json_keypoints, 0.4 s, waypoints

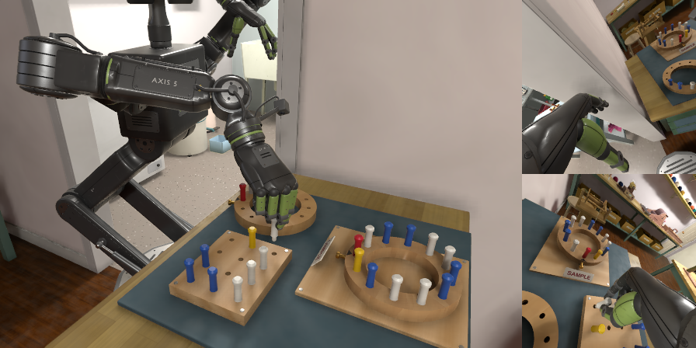R 483 -486 97, 0 0 -100, 81 -58 0, 1, tips 15 34 123, 16 57 125, 6 44 69, -10 40 62, -21 40 55. L 295 -5 309, 0 0 -100, -100 0 0, 96, tips 15 12 123, 21 -106 124, 4 -106 125, -13 -107 122, -28 -104 102. Camera 599 -1012 441, -24 87 -43, 96 26 0
{"right": {"points": [483.3, -485.6, 216.7, 474.3, -479.6, 96.8, 491.3, -491.8, 96.7], "thumb": [15.2, 34.1, 123.4], "index": [16.0, 56.5, 125.2], "middle": [6.3, 43.5, 69.2], "ring": [-9.8, 40.4, 61.6], "little": [-21.0, 40.2, 55.5]}, "left": {"points": [295.7, -4.9, 429.0, 237.4, -4.7, 309.1, 353.4, -4.7, 308.9], "thumb": [15.1, 12.0, 123.1], "index": [21.1, -105.7, 124.2], "middle": [4.0, -106.2, 125.3], "ring": [-12.5, -106.9, 121.5], "little": [-28.1, -104.4, 102.2]}}

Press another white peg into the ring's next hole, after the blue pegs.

{"right": {"points": [481.5, -416.6, 250.7, 474.3, -411.7, 130.6, 489.9, -424.1, 130.8], "thumb": [16.0, 40.5, 121.6], "index": [17.2, 50.1, 122.8], "middle": [6.3, 43.6, 64.9], "ring": [-9.8, 40.9, 58.4], "little": [-21.1, 40.8, 53.2]}, "left": {"points": [295.5, -4.3, 429.0, 237.3, -4.3, 309.1, 353.3, -4.3, 308.9]}}
